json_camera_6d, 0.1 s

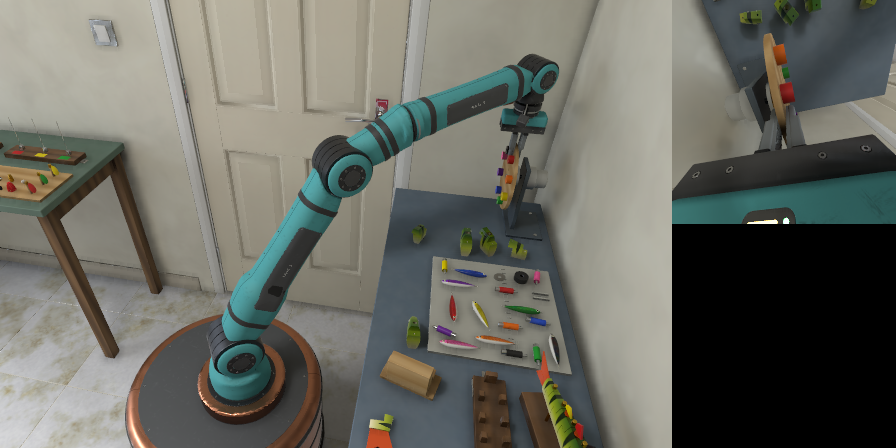R 502 -199 1294, 0 79 61, -98 -12 15, 8. Base. Camera 875, 0 -79 -61
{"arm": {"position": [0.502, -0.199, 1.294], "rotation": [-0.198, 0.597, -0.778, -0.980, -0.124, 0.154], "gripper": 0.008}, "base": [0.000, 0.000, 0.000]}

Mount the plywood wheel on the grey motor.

{"arm": {"position": [0.509, -0.199, 1.293], "rotation": [-0.198, 0.596, -0.779, -0.980, -0.123, 0.154], "gripper": 0.000}, "base": [0.000, 0.000, 0.000]}
